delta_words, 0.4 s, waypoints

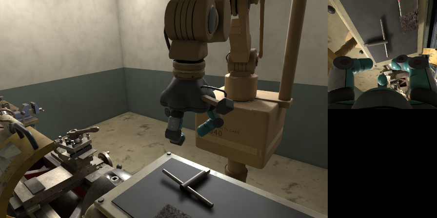R 38 197 403, -4 100 6, -100 -4 0, 43, tips 0 -32 109, 27 16 110, -28 16 110. Camera 1623, -2 34 94, 100 5 0

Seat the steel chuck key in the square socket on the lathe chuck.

R left 4 down 23 near 12 tipnear 1 cw 18 tipleft 1 open 2t500499500i501501500m499501500
